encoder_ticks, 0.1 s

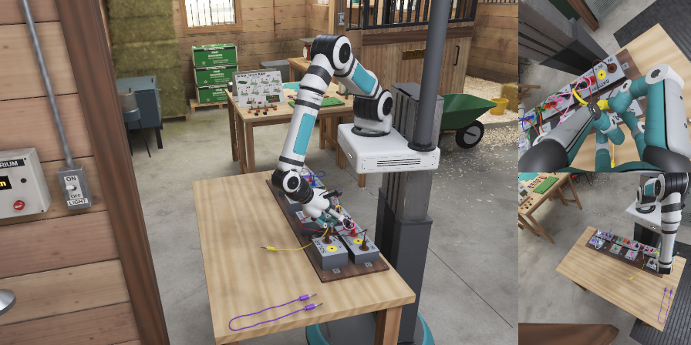R joints -45 45 108 18 69 17, 250 290 191, -65 -24 -73, 71 17 -69, 25, tips 0 28 100, 26 -8 109, 8 10 146, -17 13 148, -26 -8 108. Torso joints 882. Base. Camera 489 1400 891, 0 -91 -42, -100 2 -5
1540,2561,3279,2251,2827,2236,25,0,28,100,26,-8,109,8,10,146,-17,13,148,-26,-8,108,882,0,0,2048

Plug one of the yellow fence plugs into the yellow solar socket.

1514,2654,3197,2207,2876,2249,11,0,28,100,26,-8,109,-2,9,142,-7,10,145,-26,-8,109,882,0,0,2048
